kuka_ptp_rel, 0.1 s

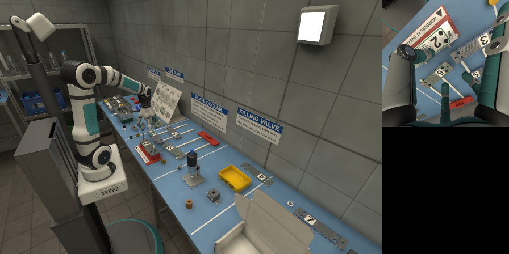R joints -39 1 121 0 56 31, 385 267 170, 2 2 -100, 99 14 2, 73, tips 0 -45 146, 111 -36 131, 26 36 146, -27 36 147, -111 -36 131. Torso joints 644. Base. Camera 153 -788 786, 39 77 -51, 89 -46 0

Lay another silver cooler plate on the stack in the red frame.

PTP_REL {A1 -1.02, A2 3.32, A3 -3.75, A4 0.14, A5 -0.03, A6 0.90}
GRIP(73.8)
